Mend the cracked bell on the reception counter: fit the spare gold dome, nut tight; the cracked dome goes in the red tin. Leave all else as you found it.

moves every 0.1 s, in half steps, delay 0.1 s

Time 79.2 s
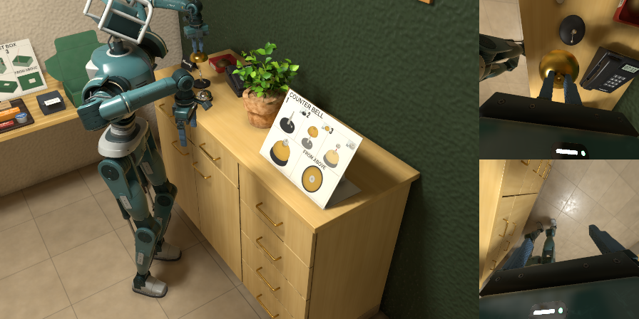C537 R451736596500600500479500402110e384694565 L446750795500600499589501546020e375691816

L493582585503464499500
L494582571503468499500
L495566551503474499500
L496544533500482500500e506508506
L500522516500490500500
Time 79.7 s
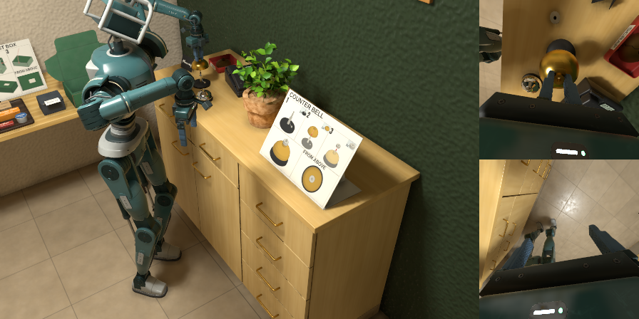C537 R451736597500600500479500402110e384694565 L445769812500600500573500569020e373691815

hold
L499500502
hold
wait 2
L498518499
L496538500
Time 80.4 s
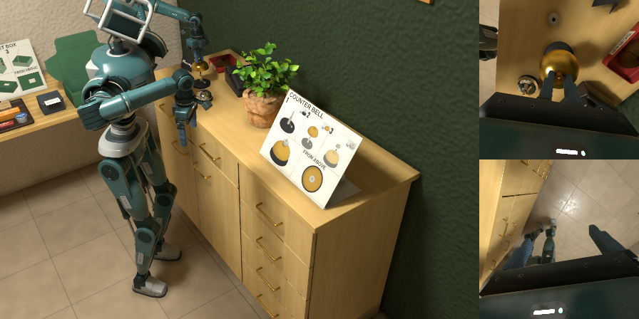C537 R451736596500600500479500402110e384694565 L445771814500600500571500571020e374692816

L497546501501500498500
L500540500
L501524498
hold
hold
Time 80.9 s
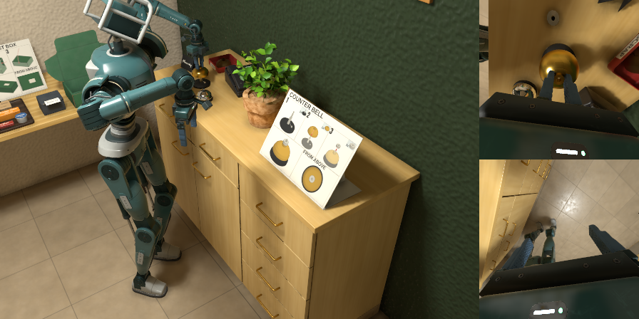C537 R451736597500600500479500402110e384694565 L444781814500600500571500571020e376693817

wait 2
L500502500
L500506500
L498510499
L500510500
L500510500
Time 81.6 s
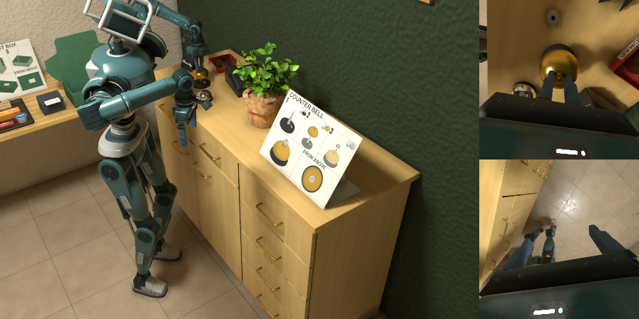C537 R451736596500600500479500402110e384694565 L444782814500600500571500571020e376693817

L500510500
L500510500
L500510500
L500510500
L500510500
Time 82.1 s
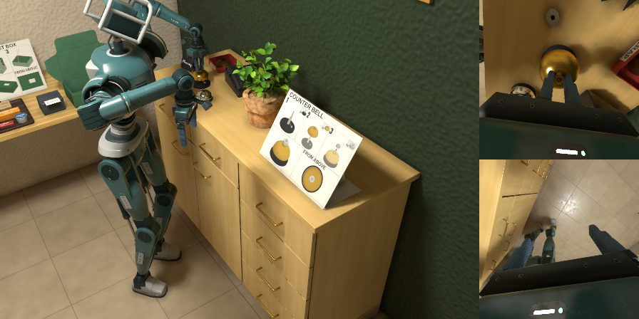C537 R451736596500600500479500402110e384694565 L444785814500600500571500571020e378694818

L500510500
L500510500
L500510500
L500510500
L500510500
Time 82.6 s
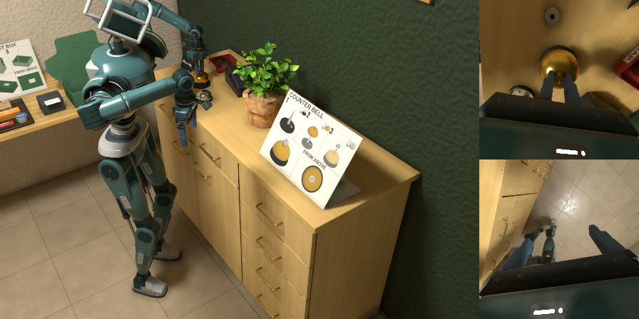C537 R451736596500600500479500402110e384694565 L444788814500600500571500570020e379694818

L500510500
L500510500e502510504
L500510500
L500510500
L500510500
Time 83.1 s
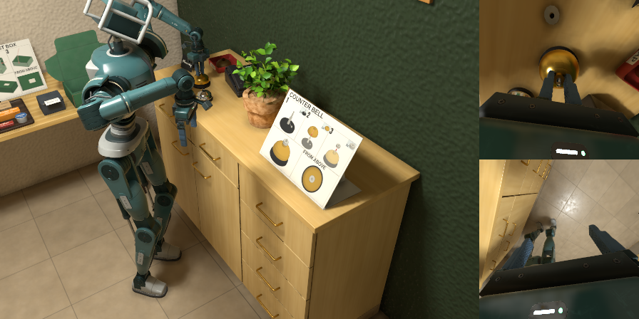C537 R451736596500600500479500402110e384694565 L444790814500600500571500571020e380696819

L500500500
hold
hold
hold
hold
hold
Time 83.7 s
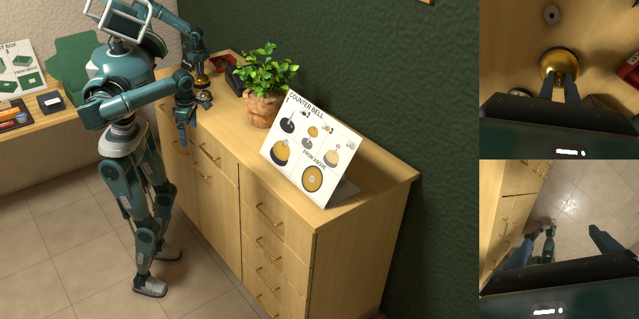C537 R451736596500600500479500402110e384694565 L444790814500600500571499570020e380696819

L500500500500500500513
hold
hold
hold
L500496500
L500480500
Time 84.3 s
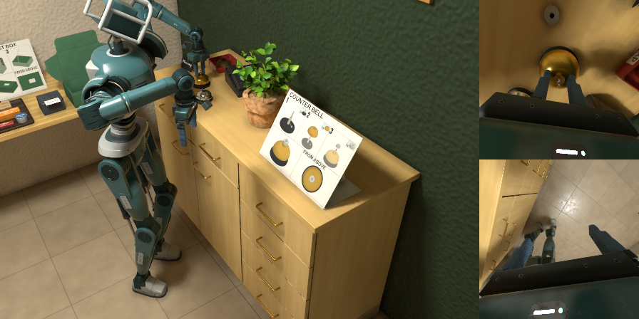C537 R451736596500600500479500402110e384694565 L444790814500600500571499571033e380696819

L500464500
L498454499499500502500
L492454502
L474464512
L449480522
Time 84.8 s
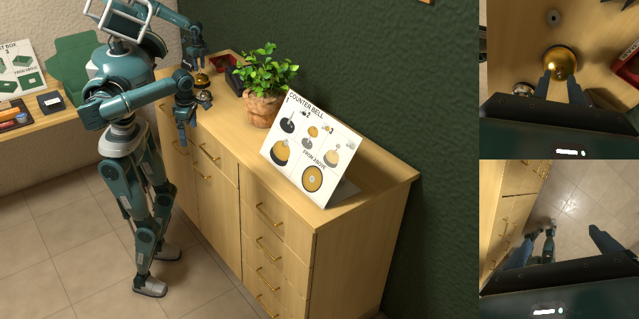C537 R451736596500600500479500402110e384694565 L443781814500600500571500570033e376693817

L422500535e433486468
L413522538e433494468
L428548533e459504482
L449560522e486510496
L470554514e500508504
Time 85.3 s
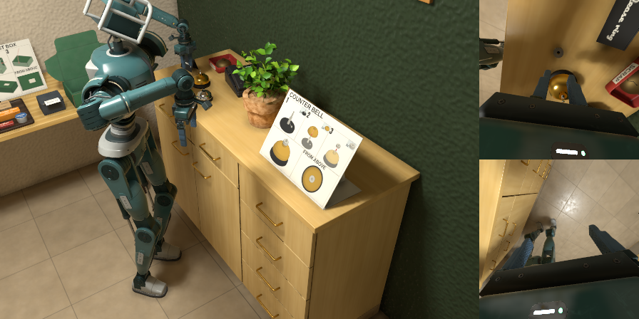C537 R451736596500600500479500402110e384694565 L424785822500600499571501570033e362691810

L483538508e503508507
L492518505
hold
hold
hold
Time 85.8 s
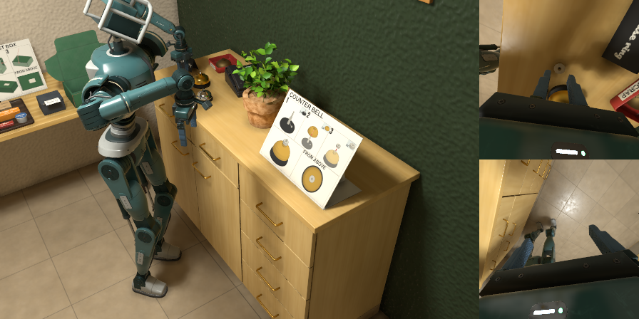C537 R451736596500600500479500402110e384694565 L421792824500600500571501570033e362692811

hold
L500520500
L500538500501500498500
L502546501
L502544501
L500534500
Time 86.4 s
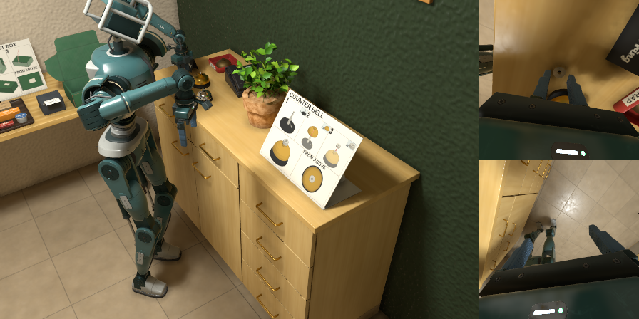C537 R451736596500600500479500402110e384694565 L421798824500600500571500570033e365694813

L497524501
L500512500
L500504500
hold
hold
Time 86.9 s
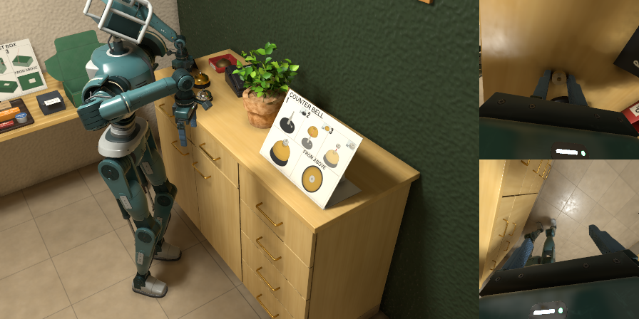C537 R451736596500600500479500402110e384694565 L421804824500600500571500570033e368696815

L500500500500500500467
hold
hold
hold
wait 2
L500490500e490500496
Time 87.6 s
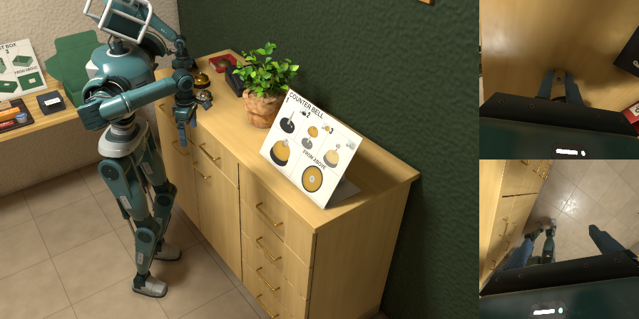C537 R451736596500600500479500402110e384694565 L421804824500600500571500570024e368696815

L500472500e483494490
L505450496e480484483
L513430494e479478480
L529416487e487478483
L549408478e499482490
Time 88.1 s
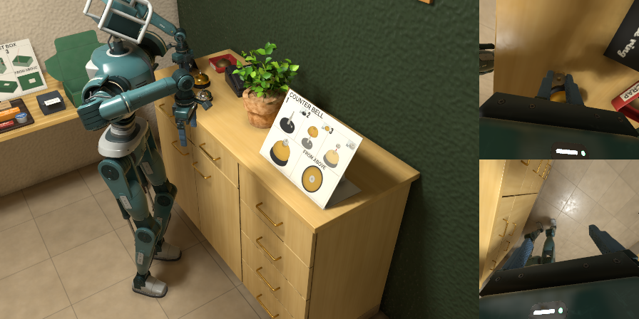C537 R451736596500600500479500402110e384694565 L423792823500600500571500570024e364693812

L567424468499500502500e524492507
L582456461e554506526
L581484463e565516533
L564498471e554518526
L538498484
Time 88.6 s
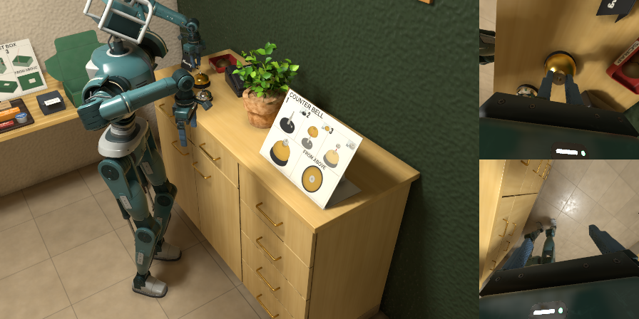C537 R452736596500600500479500402110e384694565 L441779815499600500571500570024e372692815

L514498492
L504500498
hold
hold
hold
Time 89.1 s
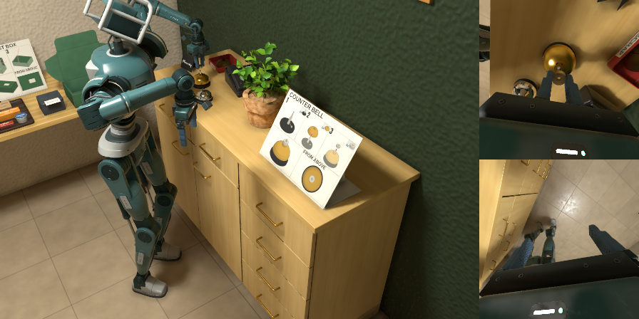C537 R451736596500600500479500402110e384694565 L445779813500600500571500571024e376694817

hold
L500502500
L498506499
L498510499
L500510500
L500510500
L500510500
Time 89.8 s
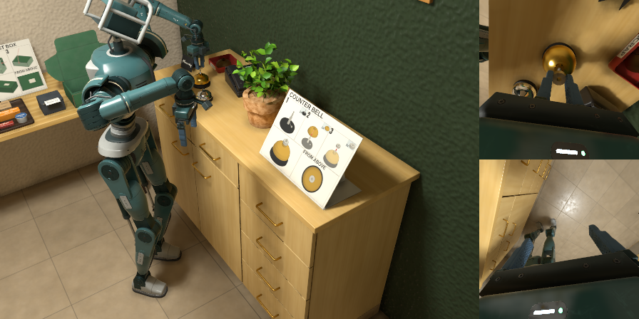C537 R451736596500600500479500402110e384694565 L445780813500600500571500570024e377694817

L500510500
L500510500
L500510500
L500512500
L500512500
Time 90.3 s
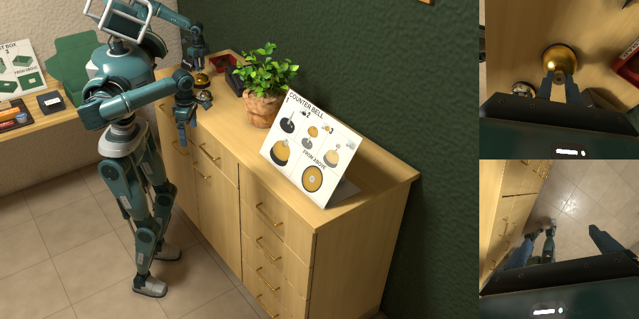C537 R451736596500600500479500402110e384694565 L445783813500600500571500570024e378694818

L500510500
L500510500
L500510500
L500510500
L500510500
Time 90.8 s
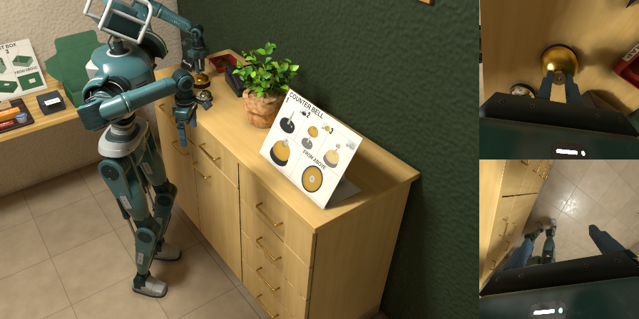C537 R451736596500600500479500402110e384694565 L445786813500600500571500570024e379695818

L500500500
hold
hold
hold
hold
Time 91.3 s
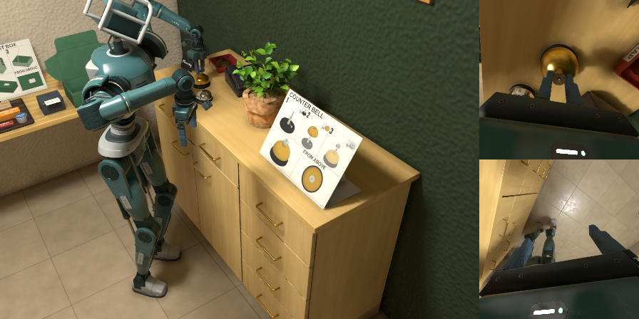C537 R451736596500600500479500402110e384694565 L444787813500600500571500570024e379695818

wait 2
L502502501500502500500
L502504501500516500500
L502504501500534500500
L502504501500568500500
L502504501503596499500
L502504501503612499500e495512504
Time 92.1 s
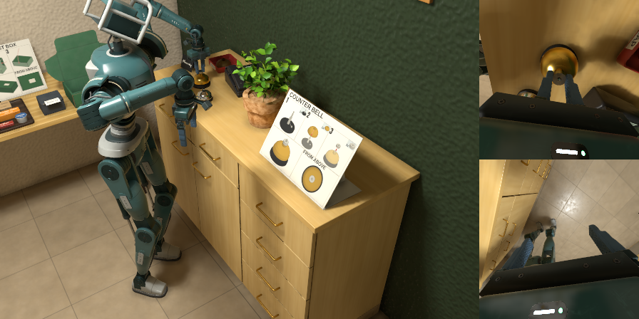C537 R451736596500600500479500402110e384694565 L444787813500600500591500542024e379695819

L502504501501614498500
L502504501501616498500
L502504501501618498500
L502504501502618497500e492512502
L502504501502616497500
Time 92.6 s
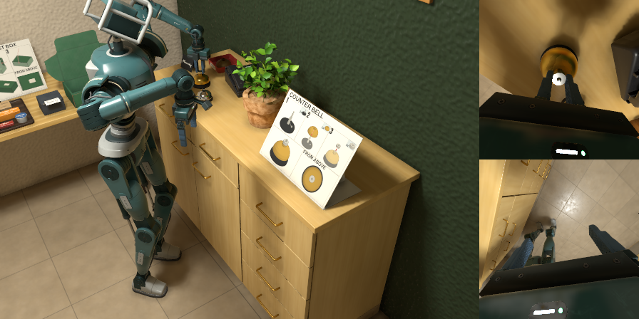C537 R451736596500600500479500402110e384694565 L445787813499600500589501454024e378697819

L502504501501616498500
L502504501501616498500
L502504501499614497500e492508502
L502504501501616498500
L502504501501616498500
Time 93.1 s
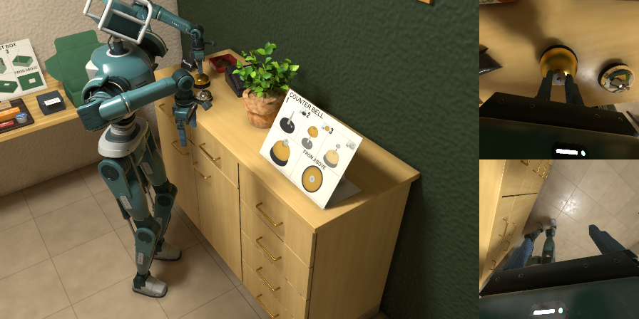C537 R451736596500600500479500402110e384694565 L445787813500600500506500400024e377699820

L502504501501616498500e496510502
L502504501501616498500
L502502501499618497500
L502502501499618497500e494508501
L502502501502616497500
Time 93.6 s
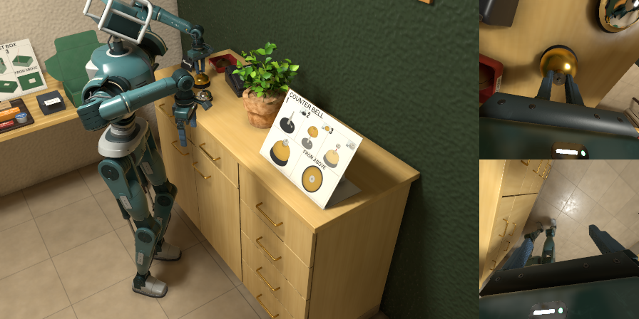C537 R451736596500600500479500402110e384694565 L445787813499600499418499443024e377701820

L502502501502616497500
L502502501502616497500e494508501
L502502501501614498500
L502502501501614498500
L502502501499614497500
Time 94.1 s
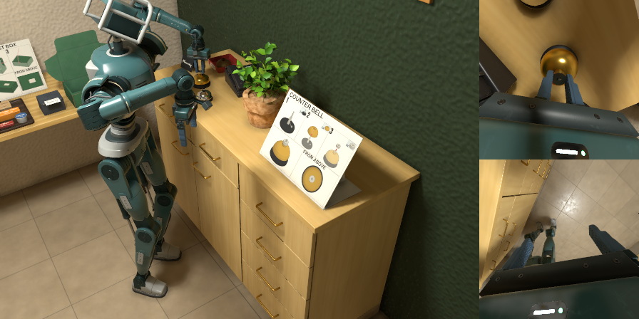C537 R451736596500600500479500402110e384694565 L444787813499600500409499542024e376703820

L502502501499614497500e497508501
L502502501500614496500
L502502501500608496500
L502502501501568498500
L502502501500526500500
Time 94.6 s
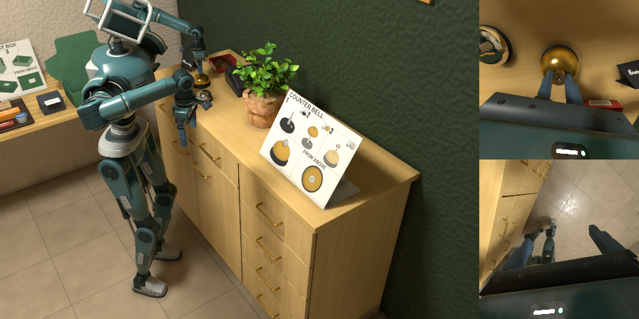C537 R451736596500600500479500402110e384694565 L444787813499600500487500599024e376704820

hold
hold
L500500500500500500500
hold
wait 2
L500500500500500500510
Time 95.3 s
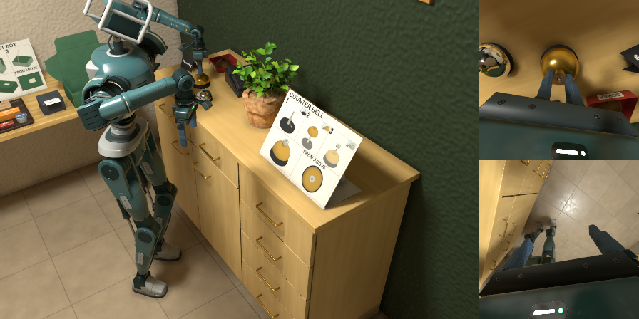C537 R451736596500600500479500402110e384694565 L444787813499600500499500600024e376704820

hold
hold
hold
L500500500500496500500
L502502501500464500500
L502502501500422500500
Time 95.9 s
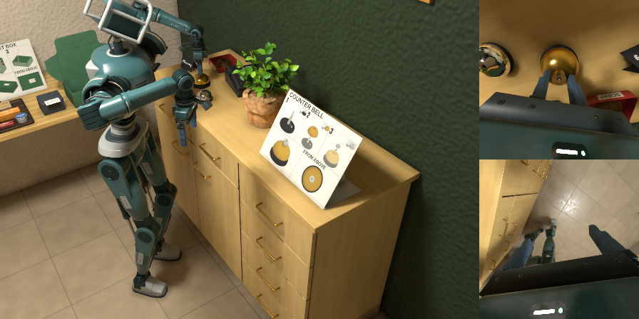C537 R451736596500600500479500402110e384694565 L444787813499600500498500600034e376704820

L501502498500398500500e500498500
L500500500497392501500
L500500500497392501500
L500500500499392502500
L500500500499390502500e503498499
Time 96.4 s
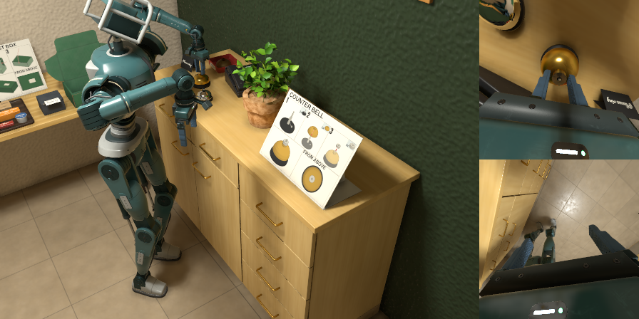C537 R451736596500600500479500402110e384694565 L445787813500600499424500565034e376703820

L500500500500390500500
L500500500500390500500
L500500500499392502500e503496499
L500500500497390501500
L500500500498390499500
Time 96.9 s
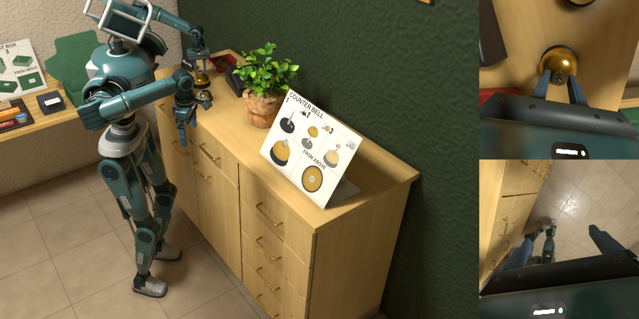C537 R451736596500600500479500402110e384694565 L445787813500600500404500474034e377701820

L500500500500390500500e501492498
L500500500499392502500
L500500500499390502500
L500500500499390502500e501494498
L498500499497392501500
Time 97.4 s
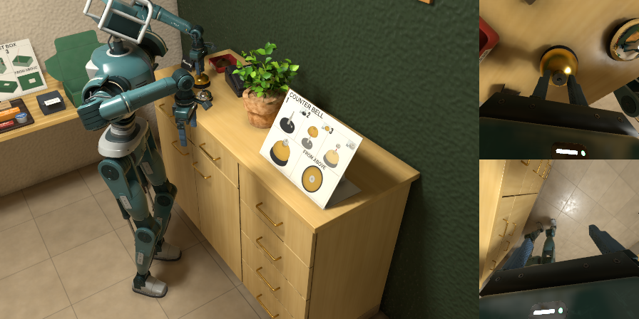C537 R451736596500600500479500402110e384694565 L445787813500600500469500405034e377699819

L500498500498390499500
L500498500499390502500e503492499
L500500500499390502500
L500502500499390502500
L500500500499392502500e506496499
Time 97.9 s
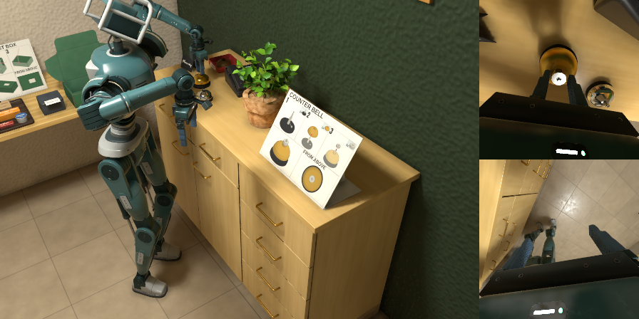C537 R451736596500600500479500402110e384694565 L445787813500600500562500421034e378697819

L500500500499390502500
L500500500500390500500
L500500500499390502500
L500500500499392502500e503494499
L500500500499392502500
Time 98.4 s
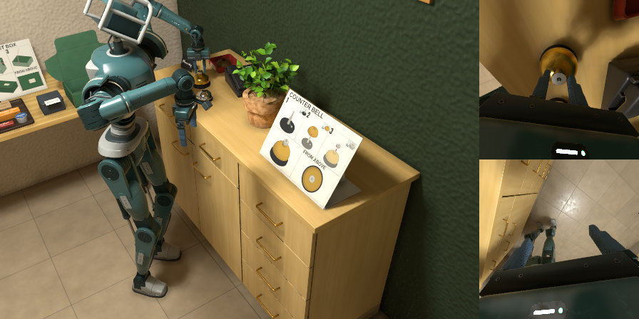C537 R451736596500600500479500402110e384694565 L445787813500600501600500507034e380695818

L500500500499394502500
L500500500500424500500
hold
L500500500500494500500
L500500500500500500466
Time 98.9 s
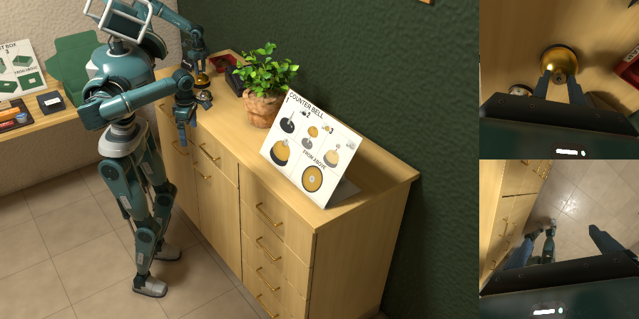C537 R451736596500600500479500402110e384694565 L445787813500600501570500571034e381693818

hold
hold
hold
hold
hold
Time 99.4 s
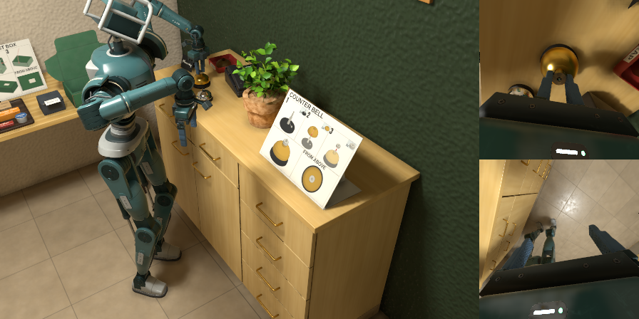C537 R451736596500600500479500402110e384694565 L445787813500600501570500571024e381693818

L500500500500502500500
L500500500500536500500
L500500500500580500500e492512505
L500500500501606498500
L500500500501612498500
L502500501501614498500
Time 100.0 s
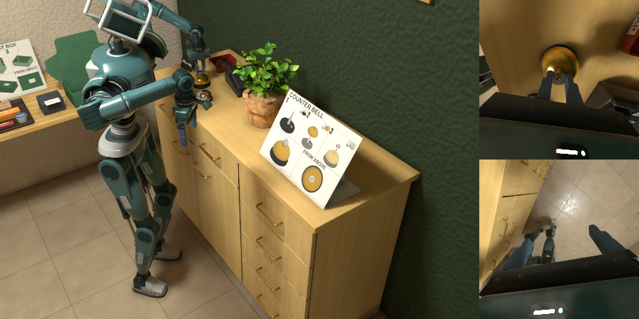C537 R451736596500600500479500402110e384694565 L445787813500600500595500532024e380695818

L502500501501614498500e492512502
L502500501501614498500
L502500501502612497500
L502500501500614496500
L502500501500614496500e489512503
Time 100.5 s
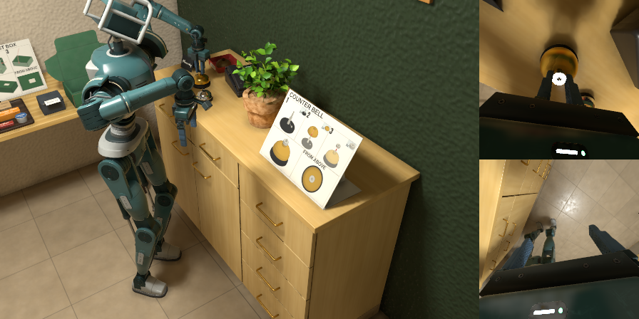C537 R451736596500600500479500402110e384694565 L444787813499600500577501437024e379697819

L502500501499614497500
L502500501501614498500
L501500498499612497500
L501500498499614497500e490510501
L501500498499616497500
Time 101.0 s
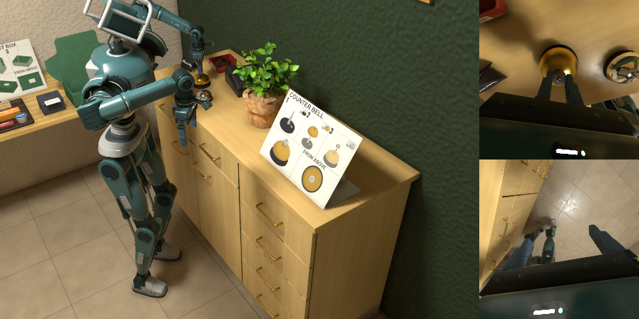C537 R451736596500600500479500402110e384694565 L445787813500600500477500403024e377699820

L501502498501614498500
L501502498501614498500
L501502498501614498500e496510502
L500502500501614498500
L500502500501614498500
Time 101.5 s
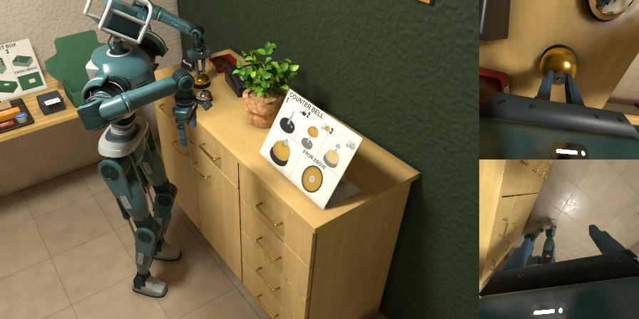C537 R451736596500600500479500402110e384694565 L445787813499600500408499460024e377701820

L500502500501614498500e494508501
L500502500501614498500
L497502501499614497500
L497502501499614497500
L497502501501614498500e494508501
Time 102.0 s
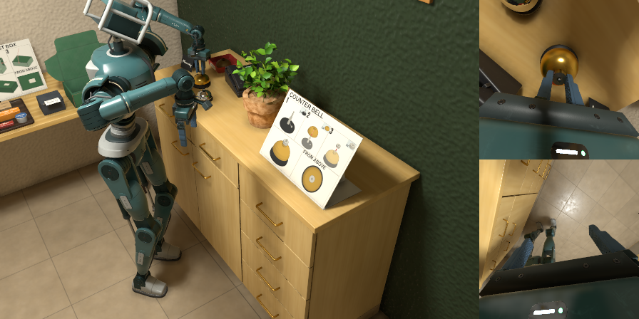C537 R451736596500600500479500402110e384694565 L445787813499600500418499557024e377702820

L499502502501612498500
L499502502501576498500
L499502502501534498500
hold
hold
